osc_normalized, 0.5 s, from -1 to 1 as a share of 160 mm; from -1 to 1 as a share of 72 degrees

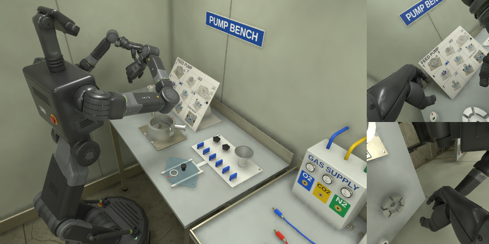R 432 105 229, 38 57 -73, -93 22 -31, 23, tips 15 20 124, 15 74 125, 7 44 74, -10 40 66, -21 39 60. L 561 182 272, 19 -25 -95, -77 56 -30, 23, tips 15 -20 124, 15 -73 125, 6 -43 74, -10 -40 66, -21 -39 60. Base. Camera -375 -1004 910, 60 55 -59, 68 -74 0

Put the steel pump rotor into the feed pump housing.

[0.010, 0.032, -0.188, -0.024, 0.211, -0.202, 0.51, 0.000, 0.000, 0.000, 0.000, 0.000, 0.000, 0.000, 0.000, 0.000, 0.000, 0.000, 0.000, 0.000, 0.000, 0.000, -0.103, 0.074, -0.298, 0.074, 0.021, -0.185, 0.53, 0.000, 0.000, 0.000, 0.000, 0.000, 0.000, 0.000, 0.000, 0.000, 0.000, 0.000, 0.000, 0.000, 0.000, 0.000, 0.000, 0.000, 0.000]
